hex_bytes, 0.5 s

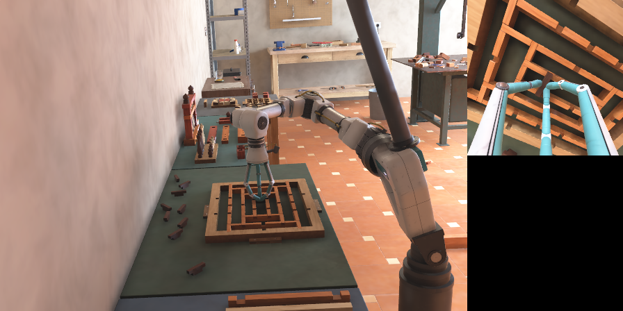R 55 679 1656, 2 100 4, -4 4 -100, 5, tips 0 -13 198, 4 6 196, -4 6 197. Base. Camera 710, -2 29 96, 100 6 0

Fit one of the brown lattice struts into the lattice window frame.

8057FA8277FE7CF7D3E73800800800800800800800800800800800800
